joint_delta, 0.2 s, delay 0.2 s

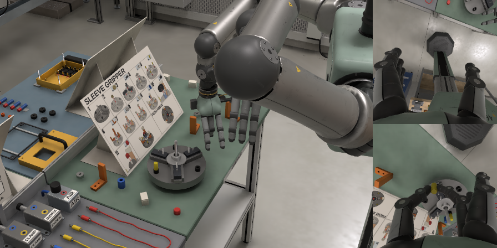R joints 92 40 -111 109 -71 -4 40, 470 -198 135, -2 0 -100, -47 88 1, 9, tips 0 -16 144, 23 86 142, 0 11 146, -23 78 145. L joints 133 38 -87 140 -80 44 -73, 311 130 439, 0 0 -100, 0 -100 0, 126, tips 0 76 145, 23 -74 147, 0 -74 147, -23 -74 147. Torso joints 876. Base. Camera 212 1094 1119, 20 -78 -59, -97 -24 -1

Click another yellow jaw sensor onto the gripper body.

R460358527428496489574491t500507498i500501500m500488495r500500500 L501499501500500501501500 B500500500
